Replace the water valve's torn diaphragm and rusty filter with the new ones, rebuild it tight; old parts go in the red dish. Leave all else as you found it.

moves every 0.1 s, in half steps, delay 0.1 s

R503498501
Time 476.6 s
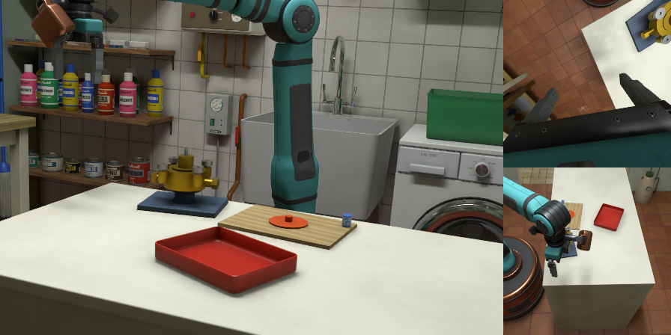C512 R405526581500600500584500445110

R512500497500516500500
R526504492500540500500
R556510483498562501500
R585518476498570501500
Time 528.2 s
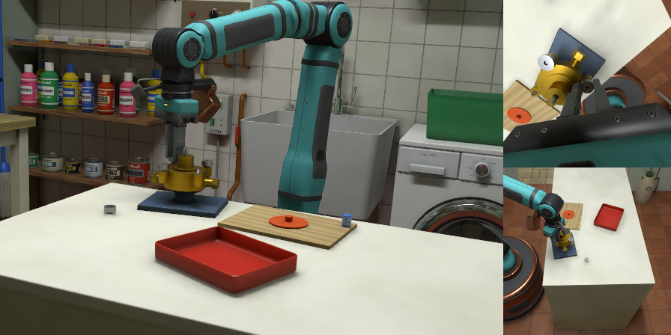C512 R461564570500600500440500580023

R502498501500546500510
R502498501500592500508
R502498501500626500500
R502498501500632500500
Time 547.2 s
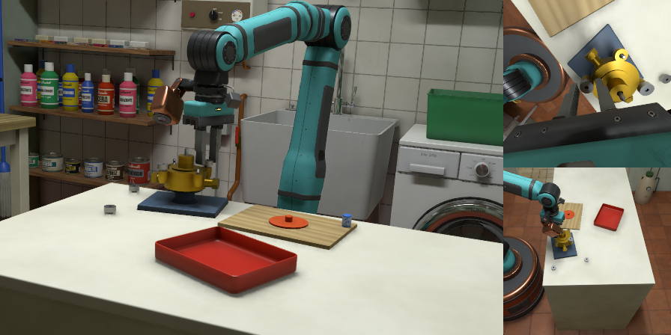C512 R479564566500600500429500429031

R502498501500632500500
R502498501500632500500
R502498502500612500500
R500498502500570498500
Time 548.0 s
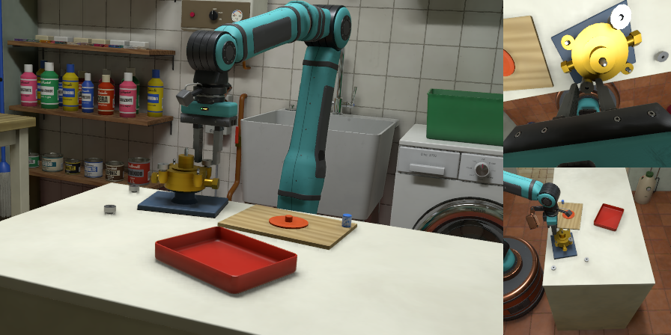C512 R479564566500600500406500533031

R503498501501408502500
R501498502501374502500
R500498502500368500500
R502498502500368500500
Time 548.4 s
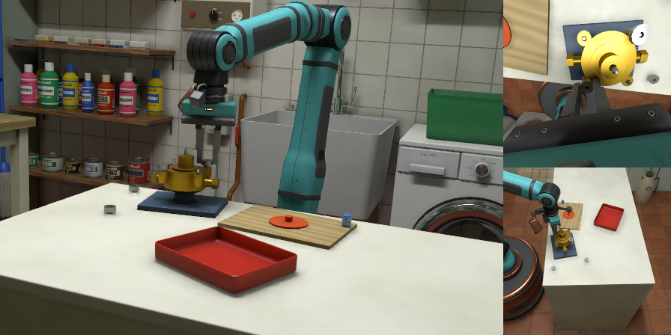C512 R479564566500600500400500491021

R501498502500368500500
R502498501500368500500
R502498501500368500500
R501498502498366501500
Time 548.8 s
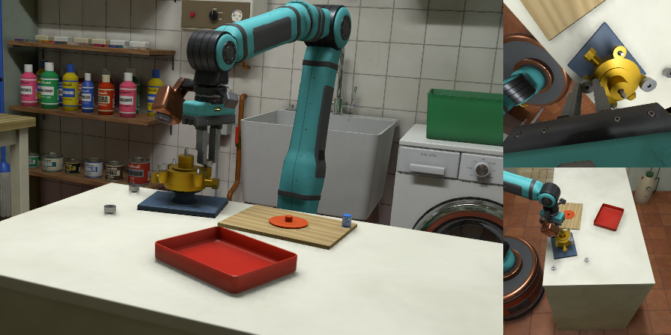C512 R479564566500600500438500421021

R501498502498366501500
R500498502498368500500
R500498500498368500500
R500498500498368500500
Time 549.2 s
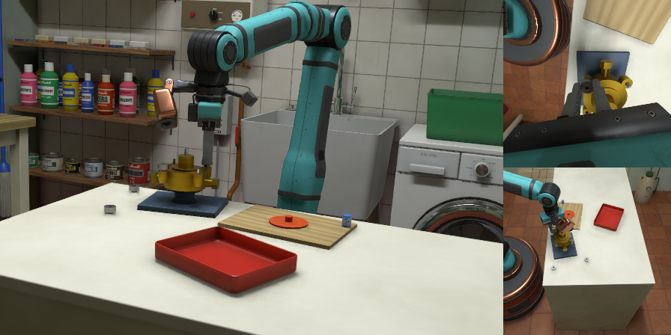C512 R479564566500600500516501401021

R500498500498368499500
R500498500498368499500
R501498501499368499500
R500498500500368500500
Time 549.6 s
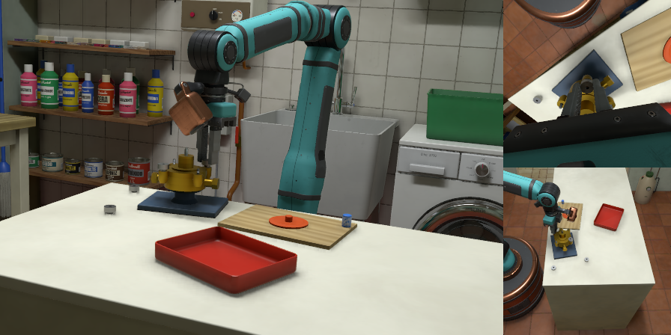C512 R479564566500600500576500435021

R500498500500368500500
R502498500500368498500
R502498500500368500500
R502498500500368500500
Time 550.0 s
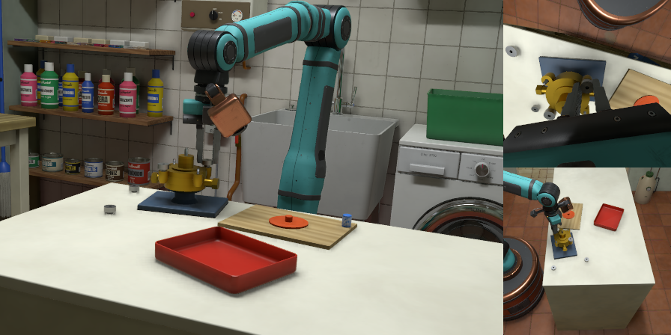C512 R479564566500600500598500521021

R502498501500366500500
R502498501500366500500
R501498501500368500500
R503498501500368500500
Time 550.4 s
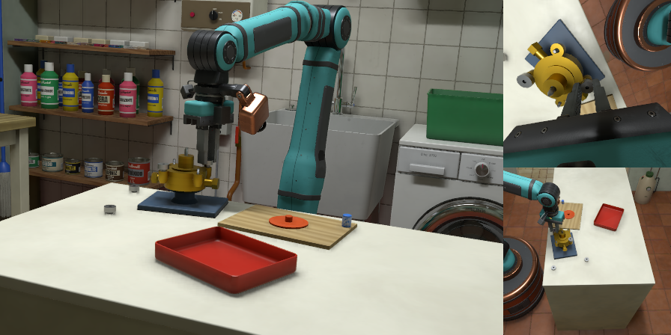C512 R479564566500600500551500586021

R503498501500368500500
R502498502500368500500
R502498500500368500500
R502498501500388500500
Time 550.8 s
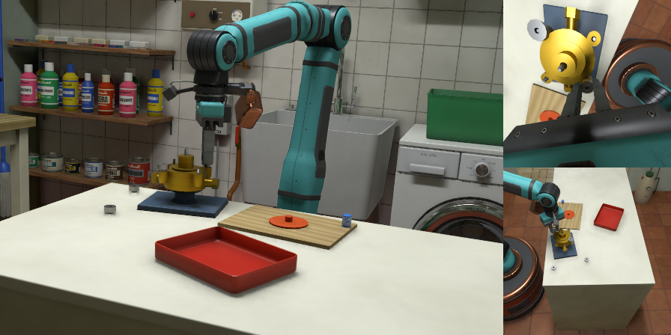C512 R479564566500600500472500596021

R502498501500430500500
hold
hold
hold
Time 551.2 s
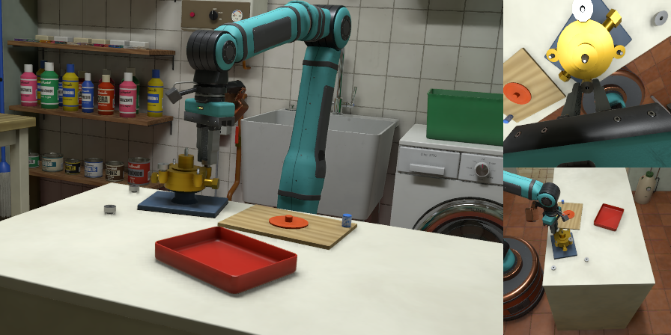C512 R479564566500600500429500570021

R501498501500546500510
R501498501500590500500
R501498501500626500500
R502498501500632500500
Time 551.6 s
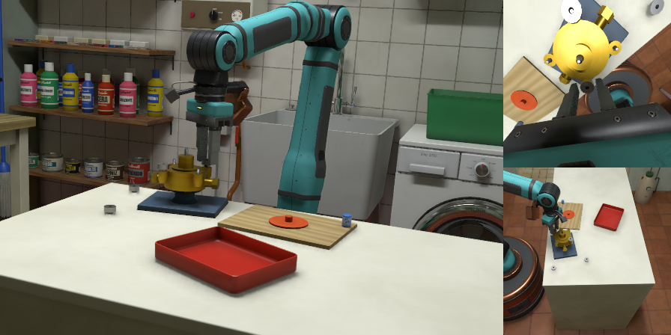C512 R479564566500600500439500579031

R501498503500632500500
R502498502500632500500
R500498502500632500500
R500498502500632500500
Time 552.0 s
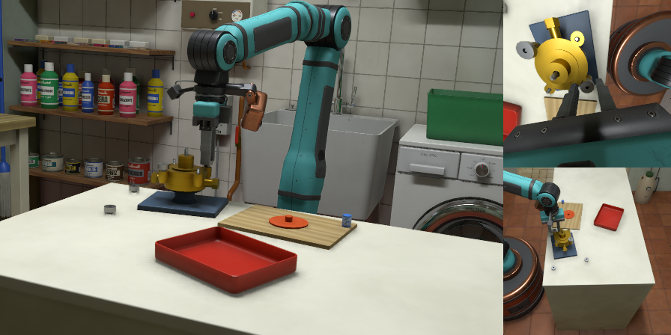C512 R479564566500600500525500597031

R501498502500632500500
R501498502500632500500
R502498501499634502500
R502498501497634501500
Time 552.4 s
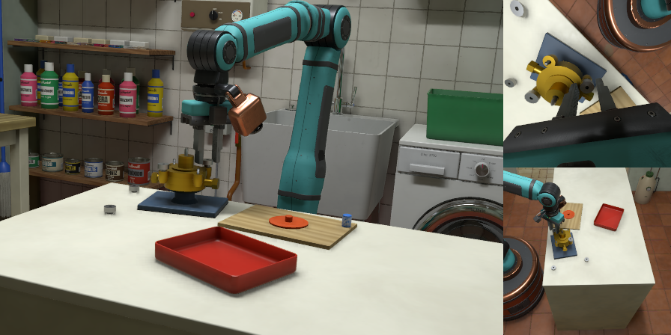C512 R479564566500600501588500548031

R502498501498632501500
R502498502498632500500
R500498502500632500500
R501498502500632500500
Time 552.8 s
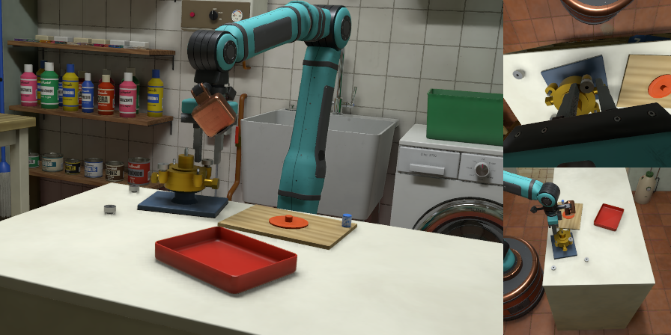C512 R479564566500600500595500469031

R501498502500632500500
R501498501500632500500
R502498501500632500500
R502498501502632501500
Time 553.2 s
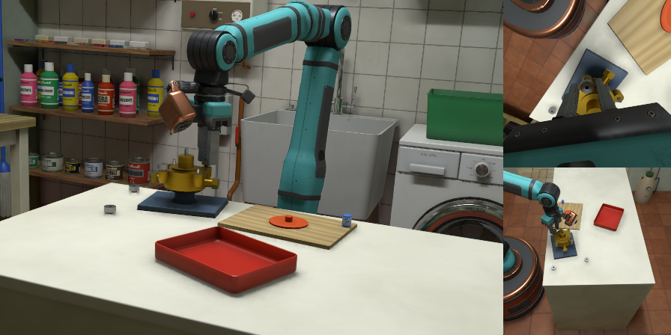C512 R479564566500600500543500409031

R500498500502632500500
R500498502502632500500
R500498502500632502500
R501498502501632502500
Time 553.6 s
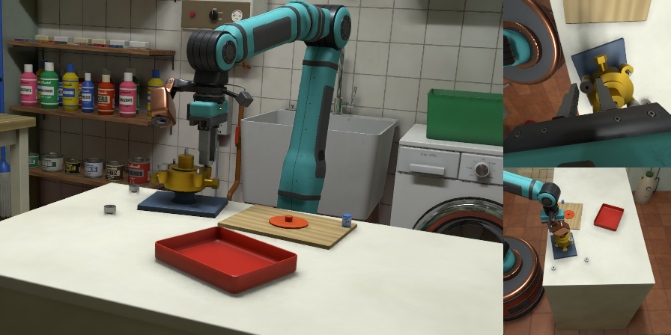C512 R479564566500600500463500407031

R501498502500632500500
R501498501500632500500
R502498501500632500500
R502498501500632500500
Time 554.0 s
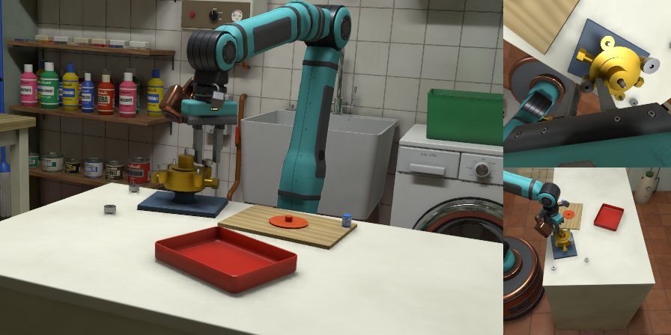C512 R479564566500600500407500463031

R502498500500612500500
R500498502500570500500
R500498502
hold
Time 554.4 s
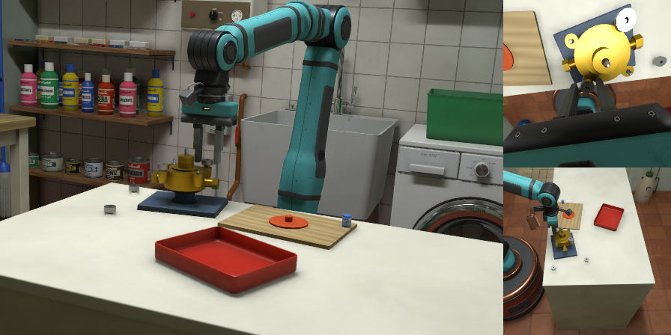C512 R479564566500600500405500531031

hold
R501498502500454500469
R501498502500410500500
R501498502500374500500
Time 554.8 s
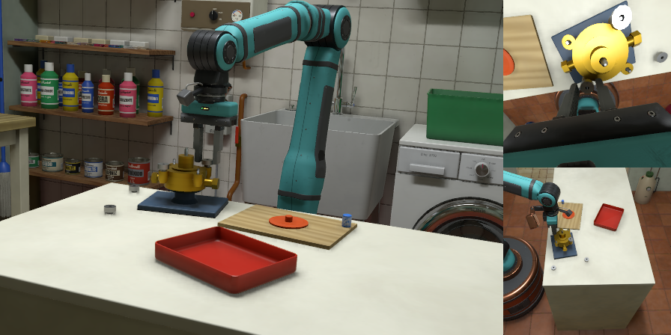C512 R479564566500600500404500528024

R502498502500368500500
R502498502500366500500
R501498503500368500500
R502498501500368500500
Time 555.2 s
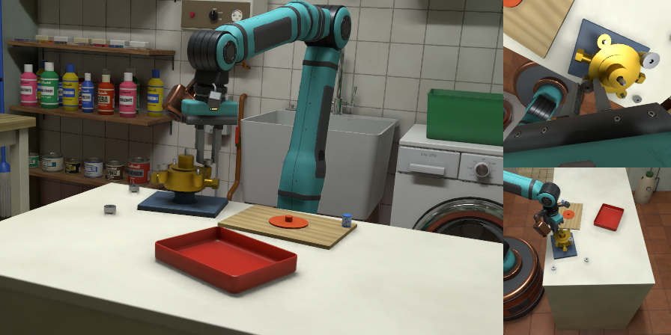C512 R479564566500600500408500461023

R502498501500368500500
R501498502500368500500
R501498502500368500500
R500498502500368500500
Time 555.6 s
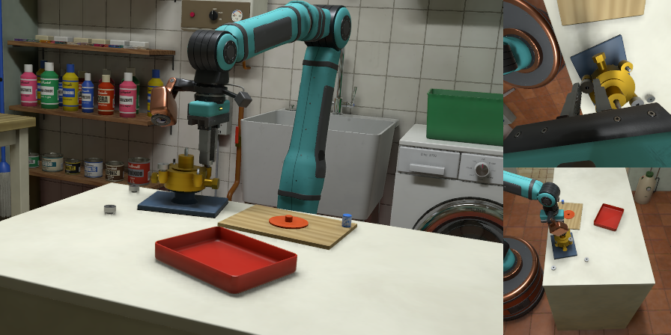C512 R479564566500600500465500406023

R500498502500368500500
R500498500500368500500
R500498500500368500500
R500498500500366500500
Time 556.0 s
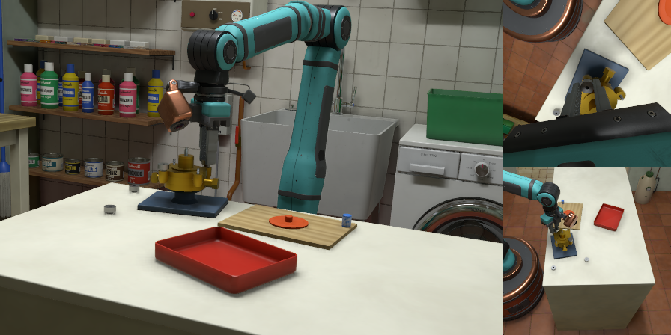C512 R479564566500600500553500415023

R501498501500366500500
R501498502500368500500
R501498502500368500500
R500498500500368500500
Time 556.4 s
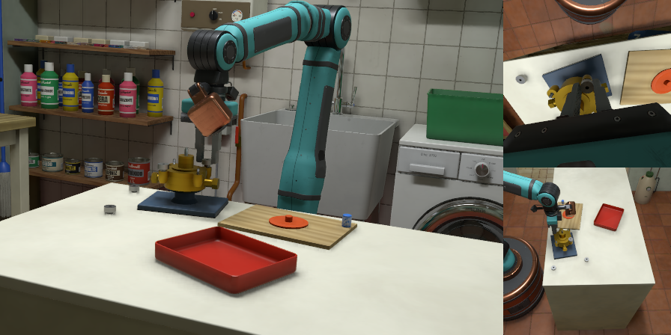C512 R479564566500600500596500471023

R502498500500368500500
R502498500500368500500
R502498501500368500500
R502498501500368500500
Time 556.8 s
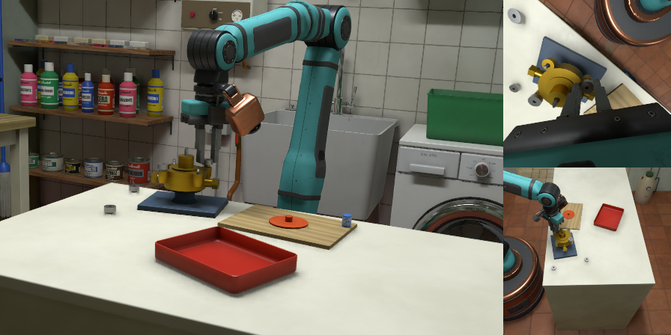C512 R479564566500600500581500558023

R501498501500368500500
R501498502500368500500
R503498501500366500500
R502498502500366500500
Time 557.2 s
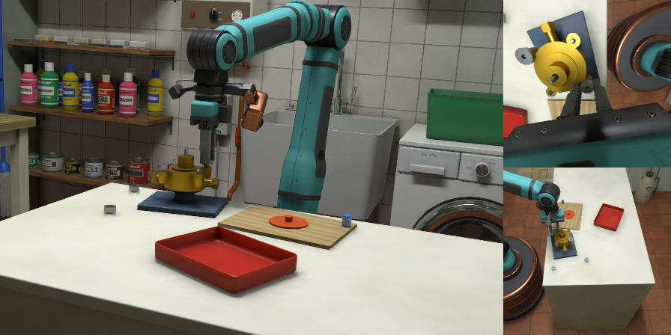C512 R479564566500600500513500599023

R502498502500368500500
R502498501500388500500
R502498501500432500500
R502498501500472500500
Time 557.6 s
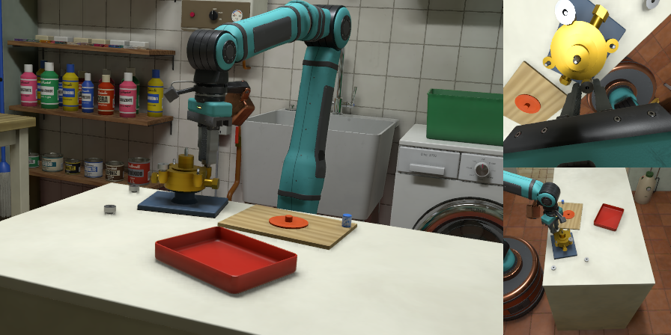C512 R479564566500600500445500583023

R501498501500494500500
hold
hold
R501498501500546500510
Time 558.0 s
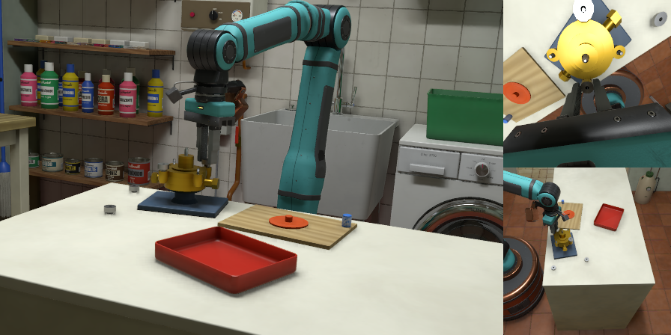C512 R479564566500600500429500570023

R501498501500590500508
R501498501500626500500
R502498501500632500500
R501498503500632500500
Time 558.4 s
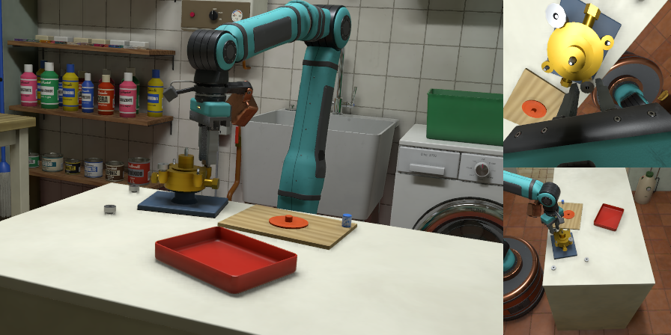C512 R479564566500600500455500589031

R502498502498632500500
R500498502498632500500
R500498502498632500500
R501498502500632500500
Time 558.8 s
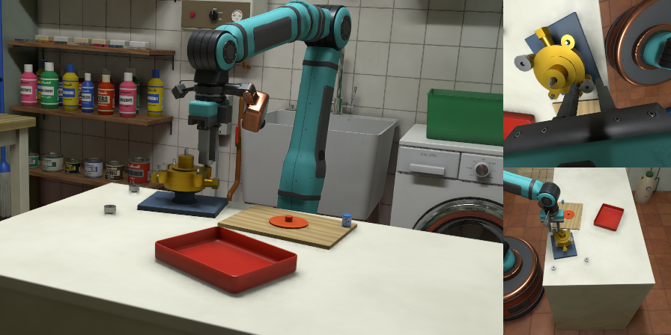C512 R479564566500600500544500590031

R501498502500632500500
R502498501500632500500
R502498501500632500500
R502498501500634500500
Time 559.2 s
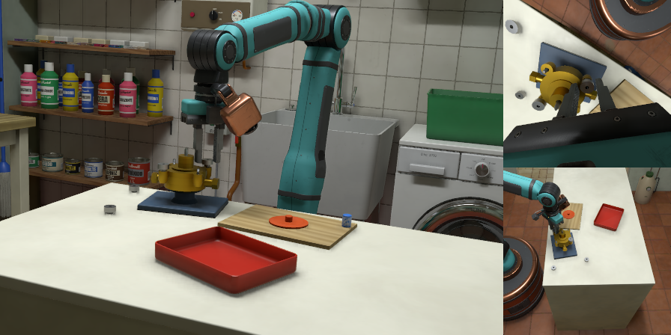C512 R479564566500600500595500530031

R500498502500634502500
R500498502498632502500
R501498502499632503500
R501498502498632501500
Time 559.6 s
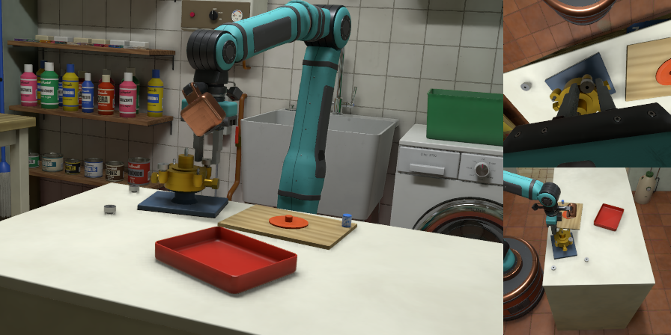C512 R479564566500600500587500450031

R501498502500632500500
R502498501500632500500
R502498501500632500500
R502498500500632500500
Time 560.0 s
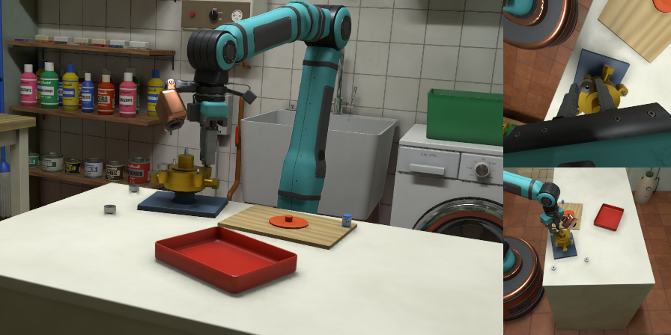C512 R479564566500600500533500406031

R502498502500632500500
R500498502500632500500
R501498502502632499500
R501498502502632499500
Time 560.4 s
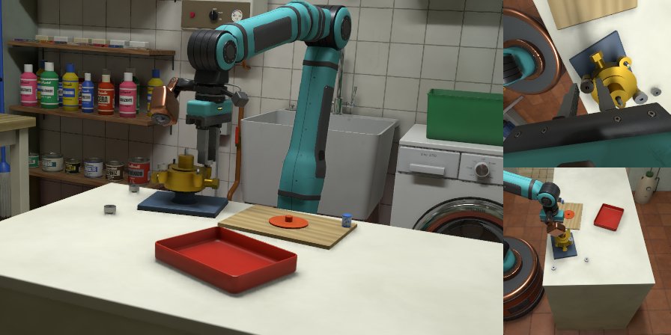C512 R479564566500600500454500411031

R501498501500632500500
R502498501502632501500
R501498503502632501500
R500498500500612500500
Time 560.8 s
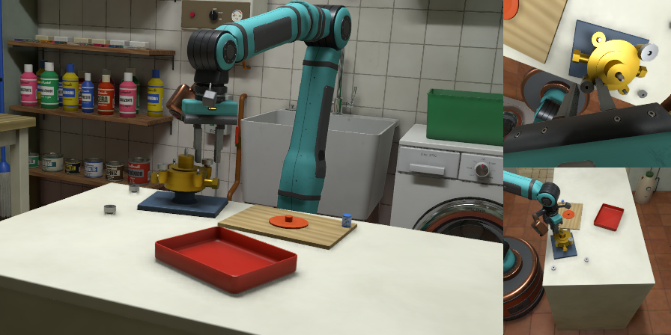C512 R479564566500600500402500483031

R500498500500570500500
hold
hold
hold
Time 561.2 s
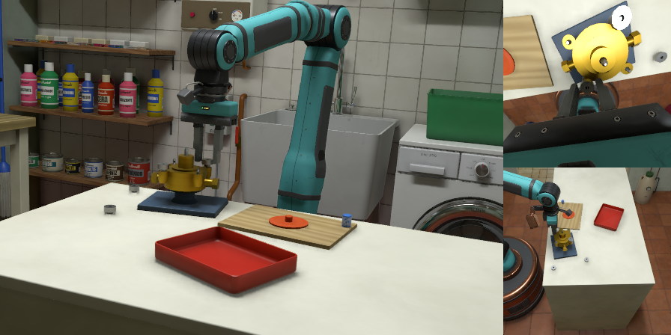C512 R479564566500600500405500532031

hold
R501498502500454500469
R501498502500408500500
R501498502500372500500
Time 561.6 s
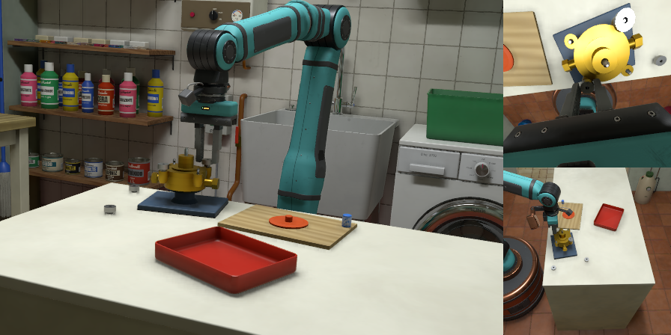C512 R479564566500600501402500520023

R502498502500364500500
R502498502500364500500
R501498503500364500500
R501498503500366500500
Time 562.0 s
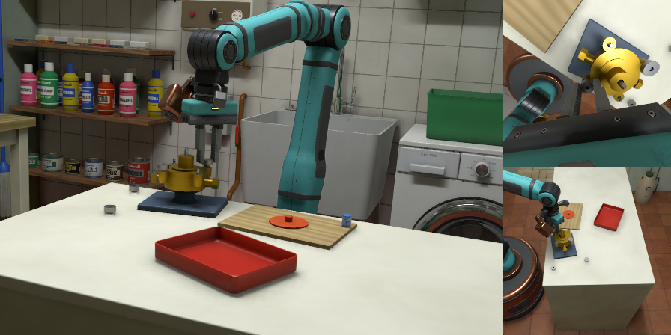C512 R479564566500600501419500441023

R500498503500364500500
R501498502500364500500
R501498502500364500500
R500498502500366498500
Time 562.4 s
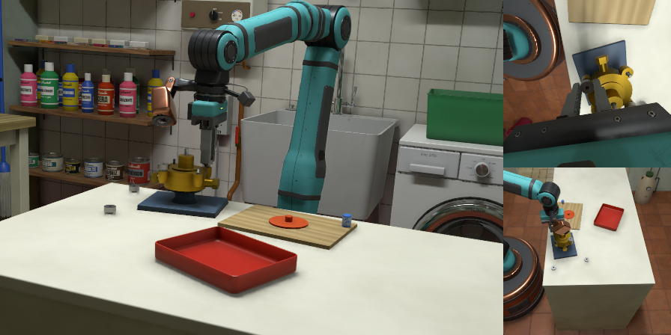C512 R479564566499600500479500402023

R500498502500366498500
R500498502500364500500
R500498500500364500500
R500498500500364500500
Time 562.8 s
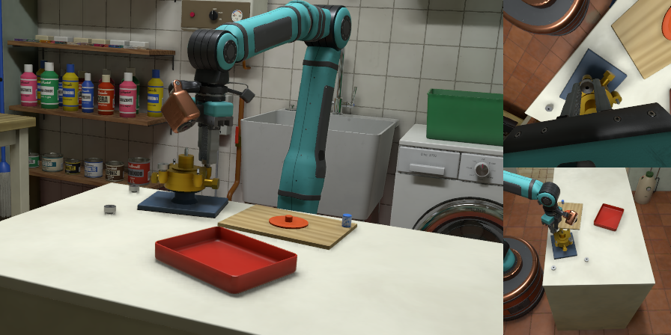C512 R479564566500600500566500425023

R500498500500366500500
R500498500500366500500
R500496500500364500500
R500496500500364500500
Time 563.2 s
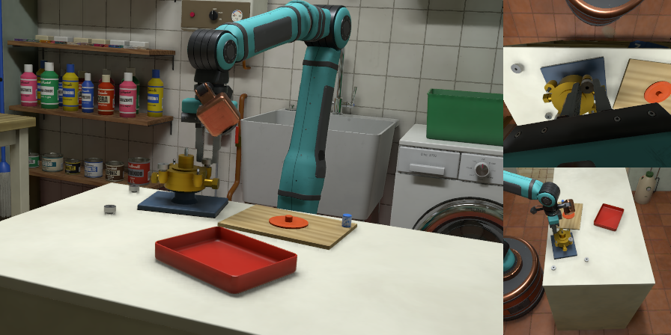C512 R479564567500600500599500488023

R502494500500364500500
R502494501500372500500
R502494501500412500500
R502494501500456500500
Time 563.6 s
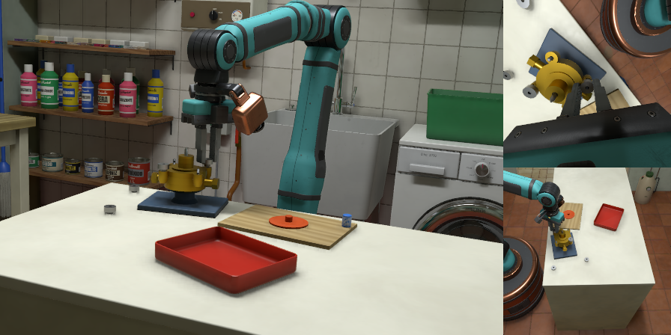C512 R479564566500600500576500565023

hold
hold
hold
R501480502499508498500
R500462500499520498500
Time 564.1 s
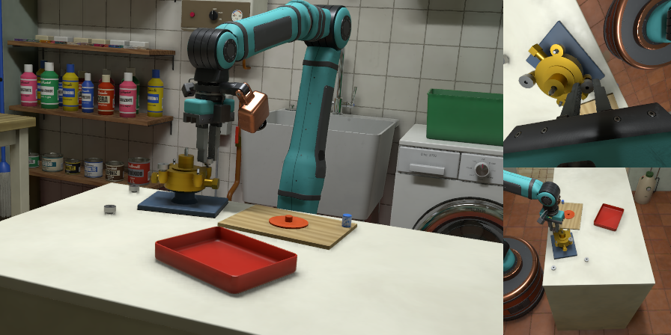C512 R479563566500600500562500579023

R494434502500550500500
R481420503500580500500
R445432507500602500500
R407458510500610500500
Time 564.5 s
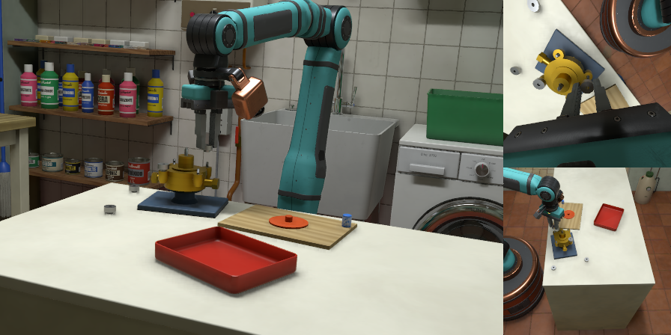C512 R478556566500600500575500566023

R373484514502610501500
R356496516501610503500
R348502519502610502500
R349514519500610502500
